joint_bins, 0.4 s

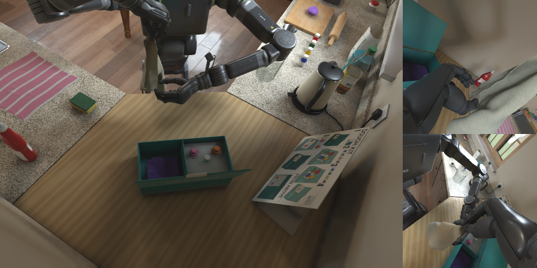R joints 114 41 -73 87 135 -94 -36, 373 -127 453, 0 0 -100, -17 99 0, 0, tips 16 43 125, 27 48 125, 8 52 127, -10 43 56, -22 42 51. L joints 80 34 -94 108 122 -2 40, 403 -116 251, -40 -90 -18, -92 40 0, 34, tips 15 -23 124, 24 -71 125, 6 -71 125, -10 -40 66, -22 -39 59. Torso joints 393. Base. Camera 1045 -199 988, -49 22 -85, 22 97 12

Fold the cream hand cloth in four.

128 128 128 128 128 128 128 0 128 128 128 128 128 128 128 128 128 128 128 128 128 128 128 139 119 112 128 131 143 131 90 128 128 128 128 128 128 128 128 128 128 128 128 128 128 128 128 128 128 128
